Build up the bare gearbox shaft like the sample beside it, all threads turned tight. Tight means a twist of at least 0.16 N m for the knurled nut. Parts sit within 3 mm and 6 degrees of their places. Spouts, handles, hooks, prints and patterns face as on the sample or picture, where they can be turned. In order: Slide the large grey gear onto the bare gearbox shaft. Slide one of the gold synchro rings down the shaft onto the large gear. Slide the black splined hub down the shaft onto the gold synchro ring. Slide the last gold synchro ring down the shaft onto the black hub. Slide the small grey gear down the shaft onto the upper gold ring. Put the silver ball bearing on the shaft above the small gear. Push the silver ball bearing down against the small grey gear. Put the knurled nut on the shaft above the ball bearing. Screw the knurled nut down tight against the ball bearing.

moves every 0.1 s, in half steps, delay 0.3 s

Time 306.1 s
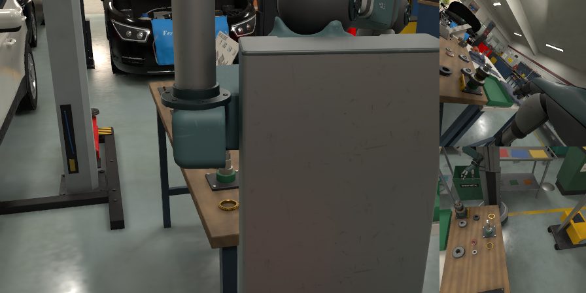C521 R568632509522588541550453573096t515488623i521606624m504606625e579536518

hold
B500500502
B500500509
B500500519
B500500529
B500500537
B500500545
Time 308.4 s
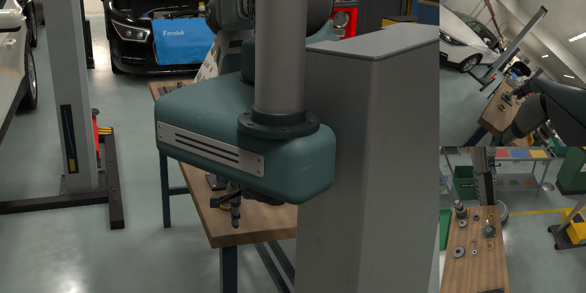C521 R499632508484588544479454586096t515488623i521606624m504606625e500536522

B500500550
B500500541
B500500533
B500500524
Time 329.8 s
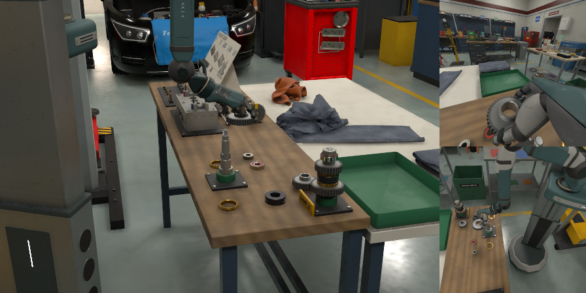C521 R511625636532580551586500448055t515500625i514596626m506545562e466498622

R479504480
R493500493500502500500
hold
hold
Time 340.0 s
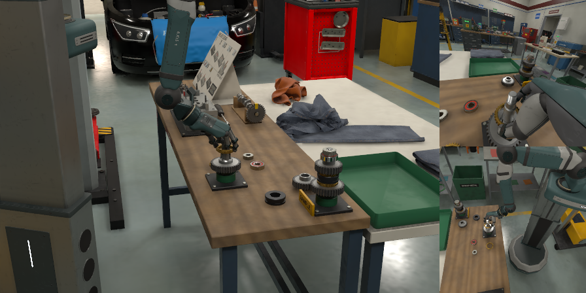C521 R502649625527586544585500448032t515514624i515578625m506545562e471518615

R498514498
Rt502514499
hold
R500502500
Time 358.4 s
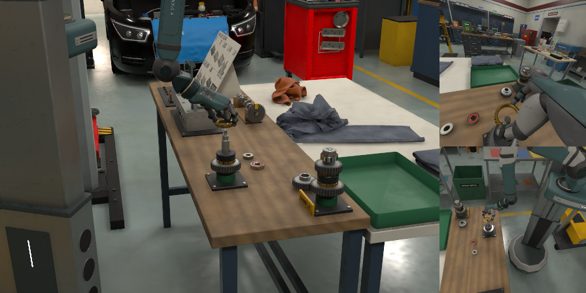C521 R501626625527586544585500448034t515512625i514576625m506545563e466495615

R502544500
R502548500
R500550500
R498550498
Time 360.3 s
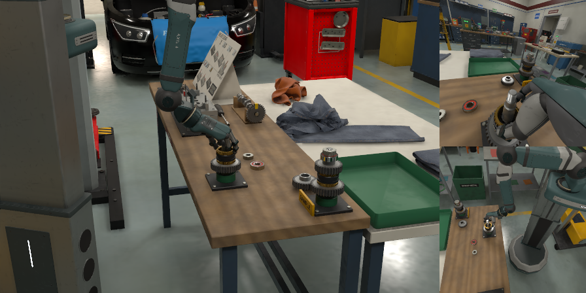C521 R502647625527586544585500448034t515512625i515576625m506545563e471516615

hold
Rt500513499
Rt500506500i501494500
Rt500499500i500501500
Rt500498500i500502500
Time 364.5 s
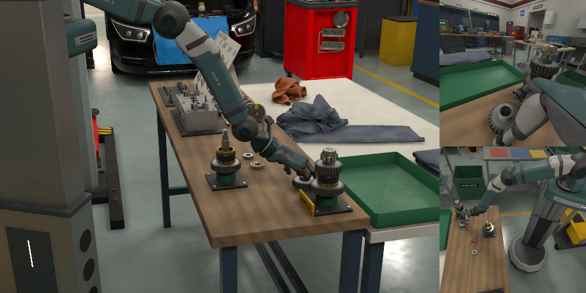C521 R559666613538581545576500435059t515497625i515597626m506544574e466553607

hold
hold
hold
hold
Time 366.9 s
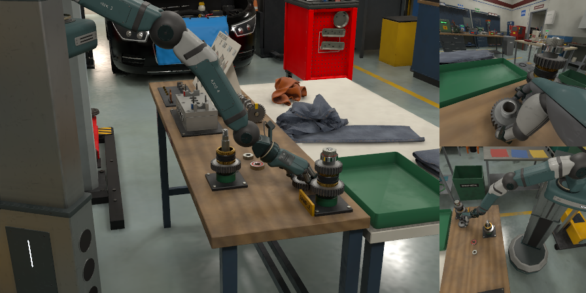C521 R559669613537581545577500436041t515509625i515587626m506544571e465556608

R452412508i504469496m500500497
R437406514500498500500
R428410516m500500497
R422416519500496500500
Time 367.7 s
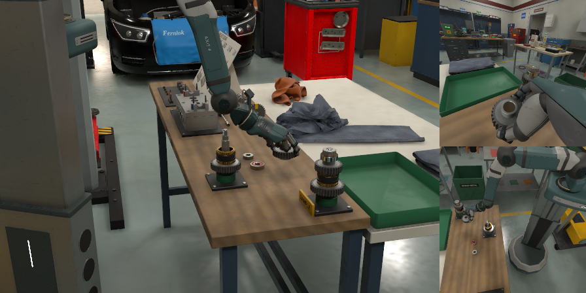C521 R540641617537581546578500437041t513510624i516588626m506544564e470514609

R407440523500496502500
R403458524500494502500
R403478524500494500500
R417494521
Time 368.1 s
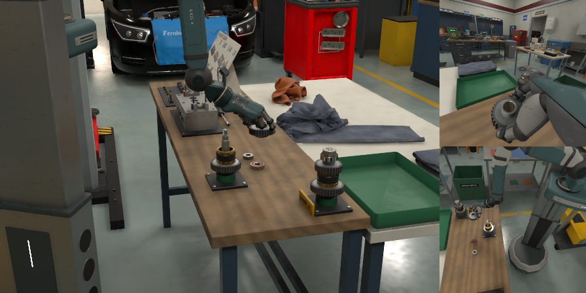C521 R522626620536581546579499439042t514510625i516588626m506545563e466496611

R442502517502496500500
R470502509
R489500504
hold
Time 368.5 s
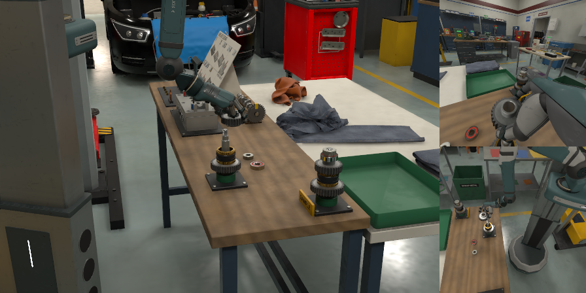C521 R504622624535581547581500442042t514510625i516588626m506545563e465494614

hold
R497512504t505531495i501469496
R495528503
R495540503
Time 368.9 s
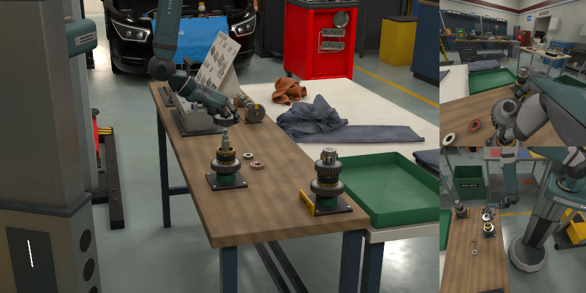C521 R501623625534581548582500442042t514510625i516588626m506545563e465494614

R498544502
R498548500
R498548498
R500544498
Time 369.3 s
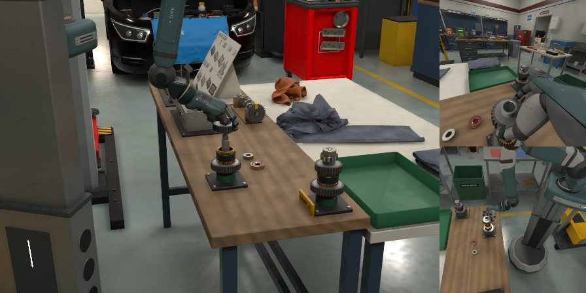C521 R501631626534581548582500443042t516510625i513588625m506545563e468503615

R498542500t502530494
R498532500
R498522500
R498510500
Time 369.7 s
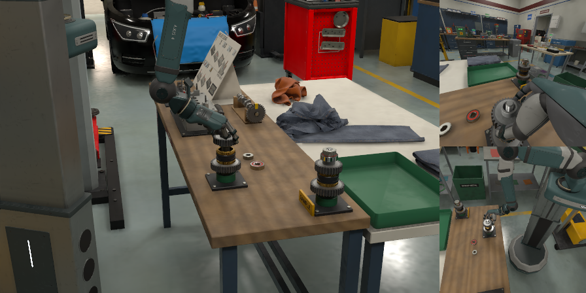C521 R501641625534581548582500442041t516510625i513588625m506545563e470513615

hold
hold
hold
R500498502t501523497i503476498
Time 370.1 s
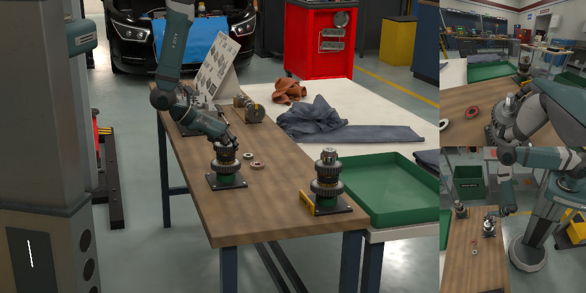C521 R501644625534581548582500442041t515510624i514588625m506545563e470516615

Rt500508499i501492500
Rt500499500i500501500
R500494500t501497500i500503500
R503482494498500502500t501495500i500505500
R508470489495500503500t501485500i501512500m500499505
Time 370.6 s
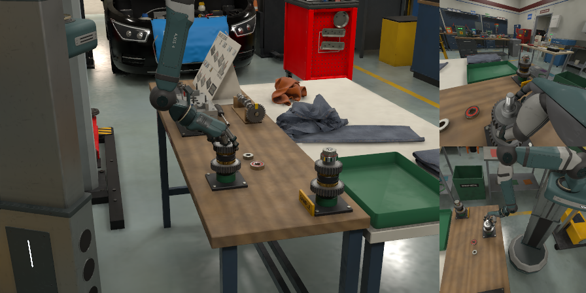C521 R501644625534581548582500443043t515509624i514589625m506545563e471516615

R518458491493496505500t501485499i501508500m500499506
R525452498491492507500t500492500i501502500m500500506
R534456514487486508500t499500500m500500506
R540470529484480510500t499503500m500500505
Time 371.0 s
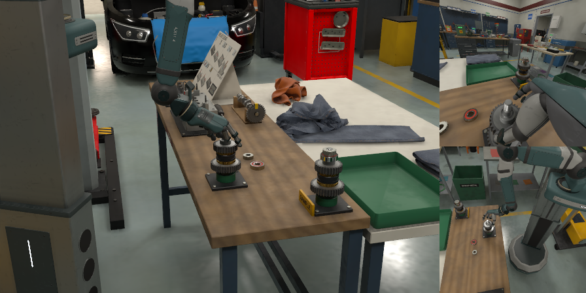C521 R502638624532583546582500443062t516495624i514600625m506544566e470509614

R544488540484476510500m500499504
R547502546482472509500t500501500
R546518550481470507500m500500501
R544532550483470505500m500500501
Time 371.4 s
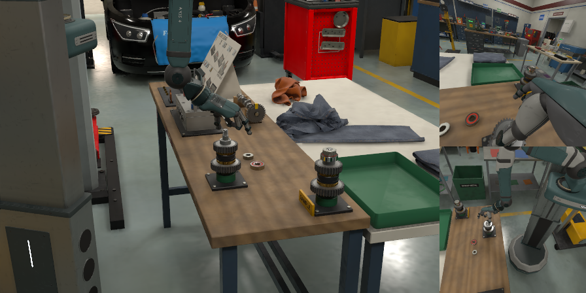C521 R510632628520589541589500455059t515496624i515597625m506544573e467499617

R542548550483472505500
R541560547483472505500
R537570547483472503500
R533574544486476502500
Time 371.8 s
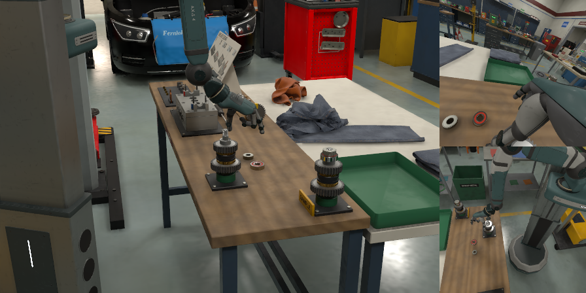C521 R519639639508595531597500475059t515496624i515597625m506543574e468504623

R525564535490482500500
R514544523494488499500
R506522511
hold
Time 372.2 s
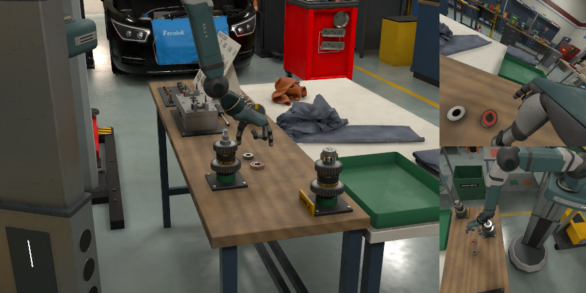C521 R526654647501598522600501493059t515496624i515597625m506543574e469520628

hold
hold
R501524506500498500500t500506500i500494500
R502548512t500503501i500497501
R500558514500498500500t500513501i500487501m500500498
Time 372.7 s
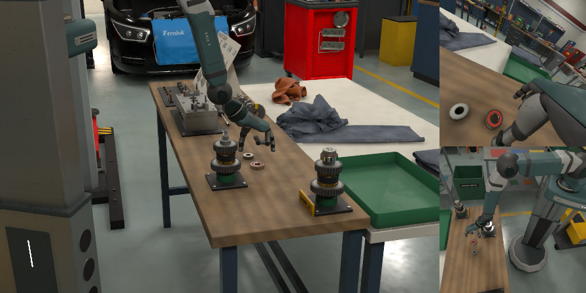C521 R527657649501598521600500495059t515496624i515597625m506543574e469523629

R502552514500498500500t500503500i500497500m500501500
R500542510500498500500t500500499i500500499m500500501
R501530506t500499499i500501499m500500501
R499516504t500502499
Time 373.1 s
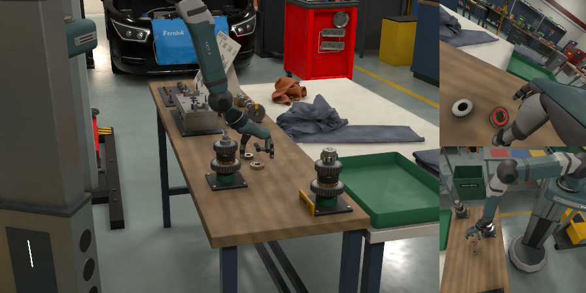C521 R527666651500598521600500497047t515504625i515589627m506543573e468534630

Rt500504500i500497500
Rt501517500i501484500m500500497
Rt500507500i500493500m500500499
Rt500503500i500498500m500500501
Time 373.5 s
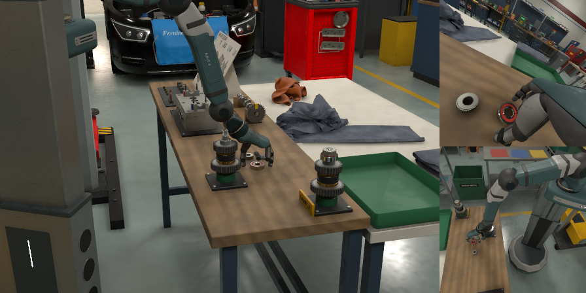C521 R527672652500598521600500497046t515505624i515589626m506544574e467539631

Rt499502500i499494500
Rt500502500i500495500m500500501
Rt500503500i500494500
Rt500504500i500499500
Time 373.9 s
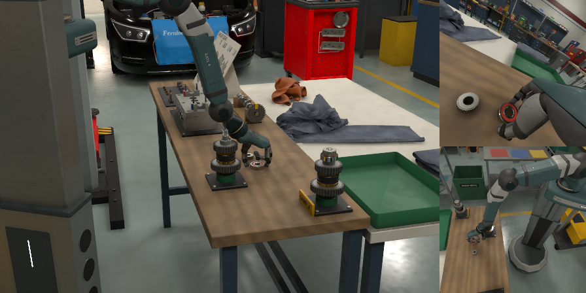C521 R527671652500598521600500497034t515513625i515581626m506543574e467539631

Rt500504500
Rt500501500
Rt500506499i501490498m500500499
Rt501514497i502482496m500500497
Rt502521495i503477494
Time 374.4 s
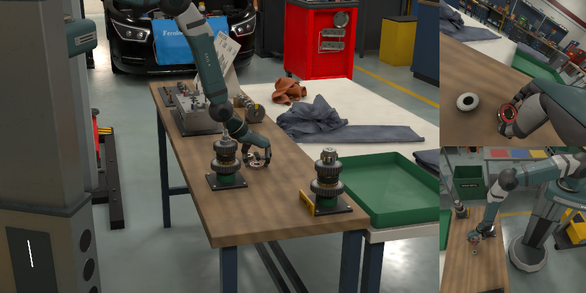C521 R527671652500598521600500497027t515517625i515576626m506543574e467539631

R500496500m500500497
R498480498t501522496m500500497
R497458493i502478495m500500497
R490432484500502500500m500500497
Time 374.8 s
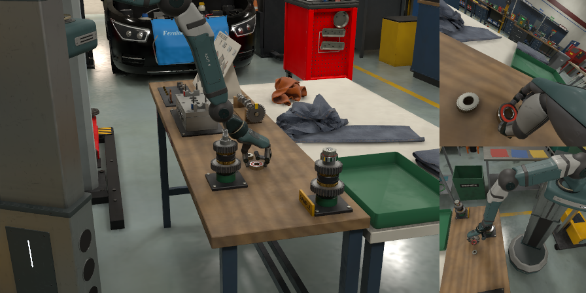C521 R527671652500598521600500497025t515518624i516573625m506543571e467538631

R482412477500504500500
R475402469500504500500t502521495m500500497
R469402464500506500500
R466402464500506502500m500500497
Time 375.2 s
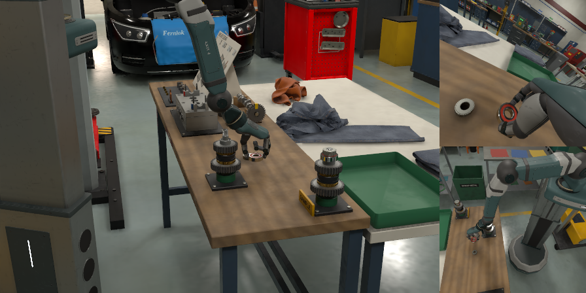C521 R525658649501598521600500496025t515518625i515573626m506544568e469524630

R462404461500506502500
R455412456500508500500
R449422451500508500500m500501498
R444444446500510502500
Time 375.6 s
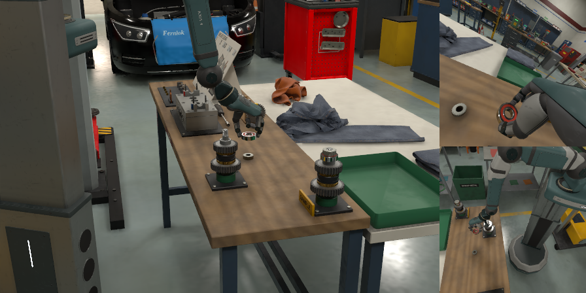C521 R518637642502598521600500491025t515518624i515573626m506544565e467502626

R442466446500510502500
R451488451500510502500
R464500461500508502500
R481504479
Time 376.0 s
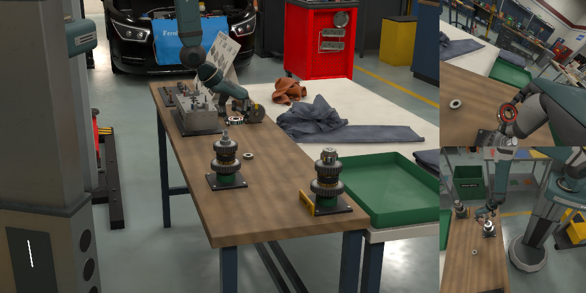C521 R507625631504598521599500484025t515518624i515573626m506545563e462487619

R493502491500502500500
R498500498
hold
R500500500
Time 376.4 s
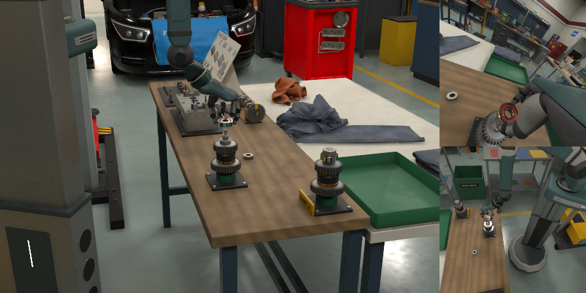C521 R502625625504598520598500481025t515518624i515573626m506545563e462487616

R500510500
R500520500
R502526500
R502526500
R498524500
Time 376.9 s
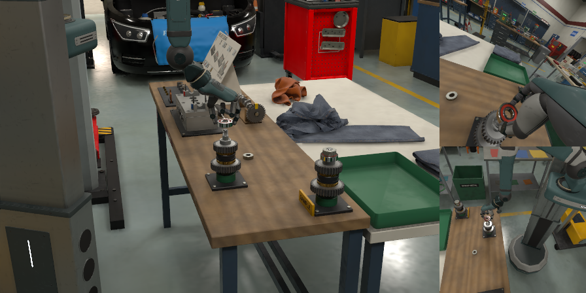C521 R502627625504598520598500480025t515518624i515573626m506545563e463489616

R498518500
R500510500
hold
hold
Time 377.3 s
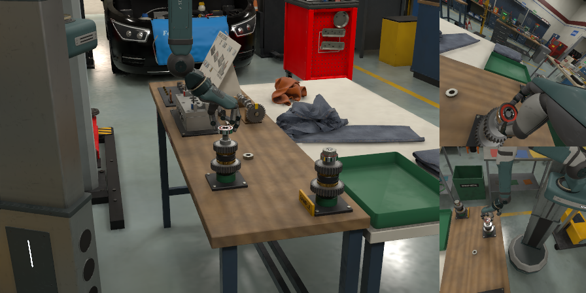C521 R502632625504598520598500480025t515518624i515573626m506545563e465494616

Rt502516497i502484496
R500502500t501506499i501494499
Rt500499500i500501500
R500498502t500497500i500503500
R498492502t500495500i500505500
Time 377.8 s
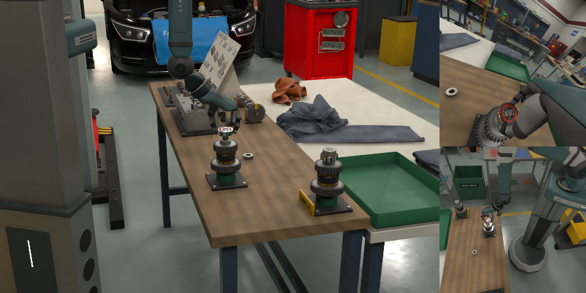C521 R502632625504598520598500480026t515518624i515573626m506545563e465494616

R498484500t500493500i500509500m500499505
R498480500t500497500i500506500m500498507
R498482500m500498508
R500488500m500500506
